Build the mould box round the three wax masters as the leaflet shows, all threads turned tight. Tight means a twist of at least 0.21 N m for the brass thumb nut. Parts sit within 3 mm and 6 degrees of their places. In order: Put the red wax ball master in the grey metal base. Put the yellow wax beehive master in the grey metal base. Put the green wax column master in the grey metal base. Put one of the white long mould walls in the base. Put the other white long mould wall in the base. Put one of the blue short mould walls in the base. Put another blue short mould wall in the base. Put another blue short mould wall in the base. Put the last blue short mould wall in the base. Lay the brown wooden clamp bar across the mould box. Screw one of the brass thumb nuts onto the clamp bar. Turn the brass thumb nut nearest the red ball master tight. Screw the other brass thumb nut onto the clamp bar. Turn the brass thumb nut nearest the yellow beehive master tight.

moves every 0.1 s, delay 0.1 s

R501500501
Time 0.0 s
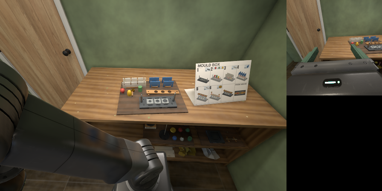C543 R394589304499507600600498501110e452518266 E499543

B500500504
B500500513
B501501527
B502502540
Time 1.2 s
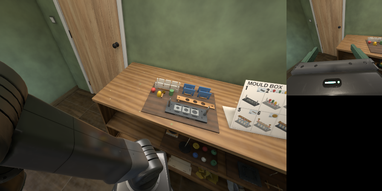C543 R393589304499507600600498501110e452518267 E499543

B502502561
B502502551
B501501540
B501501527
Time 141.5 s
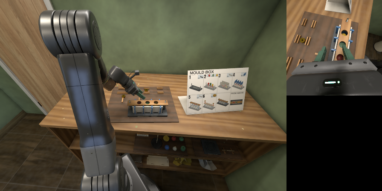C542 R495626394561579511531489406054e457517322 E466542

R459501532489475513500
R460502531489475513500
R460503530489475513500
R461504527489475513500
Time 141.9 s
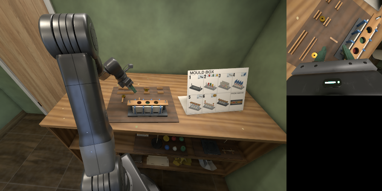C542 R475627410537592515569484429054e453520327 E466542

R466510523489475514500
R472517518489475514500
R480525512489475513500
R486529505490477512500
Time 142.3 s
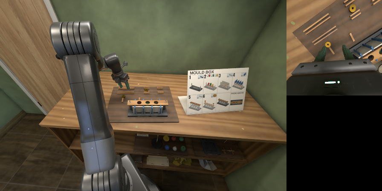C542 R461633419514599509592491462054e452527337 E466542

R492529501492481510500
R497525499495487507500
R499519498498494503500
R500511498
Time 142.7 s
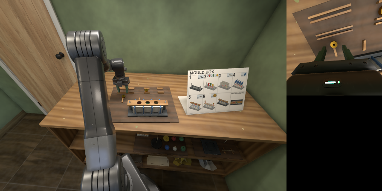C542 R458644420500600500599500485054e453532344 E466542

hold
R500500499
hold
hold
hold
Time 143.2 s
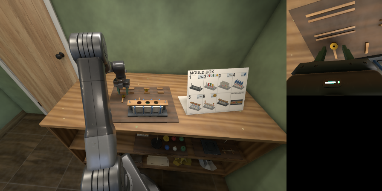C542 R458647420500600500599500486054e453533346 E466542

R499509497500501500493
R498517496500502500500
R498518497
R499512499
R500506499
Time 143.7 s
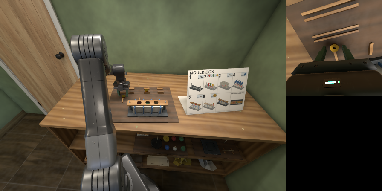C542 R458653420500600500599500485047e453536348 E466542

hold
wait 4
R500499499500500500460
R500499499500500500460
R500499499500500500460
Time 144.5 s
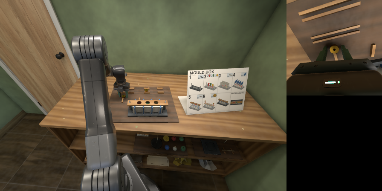C542 R458655420500600500599500485047e453536349 E466542

hold
R499499499500500500466
hold
R500493498
